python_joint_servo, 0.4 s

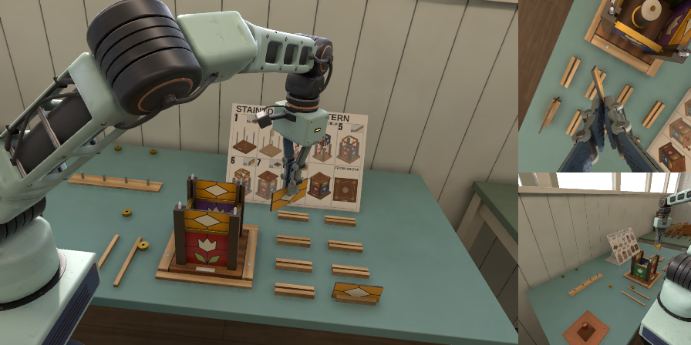R joints -76 -46 -108 87 -44 79 17, 292 -457 234, 1 -1 -100, 73 69 0, 3. Torso joints 357. Base. Camera -375 -401 657, 86 2 -51, 7 -99 8
arm.servo_j([-1.327, -0.796, -1.891, 1.521, -0.767, 1.371, 0.305])
arm.gripper.move(0.003)
torso.move(0.357)
base.move(0.000, 0.000, 0.000)

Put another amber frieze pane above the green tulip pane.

arm.servo_j([-1.226, -0.715, -1.713, 1.669, -0.708, 1.404, 0.122])
arm.gripper.move(0.000)
